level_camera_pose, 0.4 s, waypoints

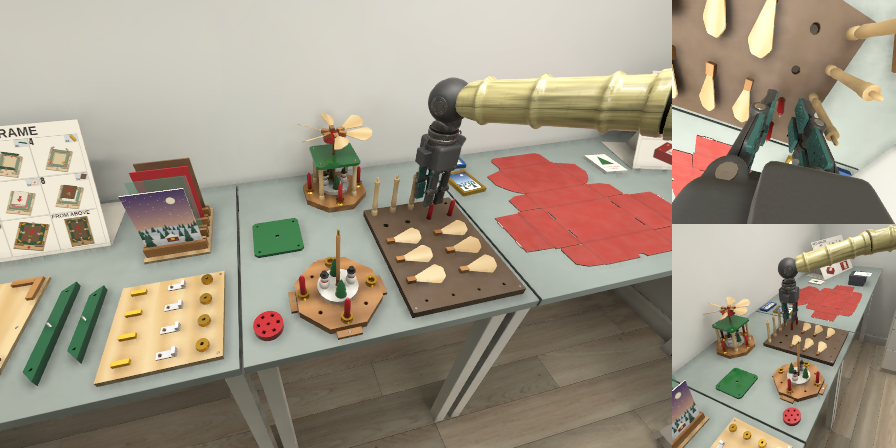R 231 476 658, 0 100 0, -35 0 94, 26. Camera 575, 0 66 75, 100 0 0
R558619415500600500465500594026

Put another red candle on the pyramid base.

R558628414500600500465500594026
